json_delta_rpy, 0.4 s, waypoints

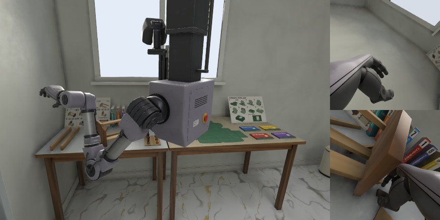R 615 -364 802, 0 -3 -100, 84 -55 1, 16, tips 15 25 124, 22 68 126, 5 43 74, -11 40 66, -27 38 59. L 577 315 1223, 79 11 -61, -62 12 -78, 42, tips 15 -18 124, 23 -75 126, 5 -75 125, -13 -76 122, -34 -76 110. Base. Camera -391 680 1438, 56 -78 -28, -81 -59 2

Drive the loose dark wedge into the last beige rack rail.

{"right": {"position": {"x": -0.1, "y": 0.0, "z": -8.8}, "thumb": {"thumb_x": 0.1, "thumb_y": -0.1, "thumb_z": 0.0}, "index": {"index_x": -0.4, "index_y": 0.1, "index_z": 0.0}, "middle": {"middle_x": 0.0, "middle_y": 0.0, "middle_z": 0.1}, "ring": {"ring_x": -0.1, "ring_y": 0.0, "ring_z": 0.1}, "little": {"little_x": -0.1, "little_y": 0.0, "little_z": 0.1}}, "left": {"position": {"x": 0.1, "y": 0.1, "z": 0.1}, "grip": 0.45, "thumb": {"thumb_x": -0.1, "thumb_y": 0.8, "thumb_z": 0.1}, "index": {"index_x": -0.2, "index_y": 0.6, "index_z": 0.2}, "middle": {"middle_x": 0.0, "middle_y": 0.2, "middle_z": 0.1}, "ring": {"ring_x": 0.0, "ring_y": 0.6, "ring_z": 0.0}, "little": {"little_x": -0.3, "little_y": 0.7, "little_z": 0.0}}, "base": {"forward": -0.4, "left": 0.9, "turn_left": 0.0}}
